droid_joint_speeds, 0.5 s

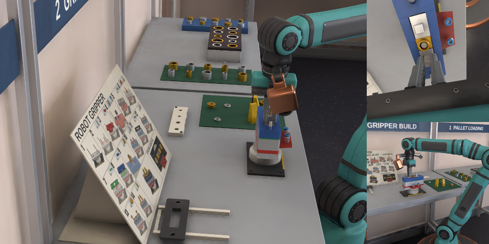R joints -25 -27 118 -1 88 -56, 356 131 143, 0 -2 -100, -99 17 -1, 11. Camera 729 1506 798, -9 -90 -43, -100 9 3

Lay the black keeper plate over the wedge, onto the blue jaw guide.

[0.00, 0.00, -0.02, 0.00, 0.02, 0.00, 0.76]
